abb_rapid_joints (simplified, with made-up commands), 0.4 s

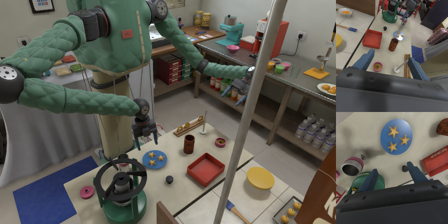R joints 90 60 -126 132 -129 61 -71, 541 -265 164, 18 1 -98, 42 90 9, 78. L joints 22 35 -16 103 -80 91 -62, 698 218 273, -16 -85 -50, -99 15 6, 90. Torso joints 860. Camera 1150 -813 956, -53 61 -59, 74 67 2
T_ROB_R: MoveAbsJ [89.7,60.3,-126.1,131.9,-128.6,61.2,-71.1], v10, fine, tool0;
T_ROB_R: g_MoveTo 78.0;
T_ROB_L: MoveAbsJ [21.8,35.3,-16.3,102.7,-80.5,91.2,-62.1], v10, fine, tool0;
T_ROB_L: g_MoveTo 90.0;
Set_torso [860.5];

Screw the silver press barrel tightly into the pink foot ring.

T_ROB_R: MoveAbsJ [87.6,73.0,-123.7,132.4,-118.9,63.7,-74.5], v300, fine, tool0;
T_ROB_L: MoveAbsJ [24.1,30.3,-20.9,87.1,-80.6,95.9,-80.4], v300, fine, tool0;
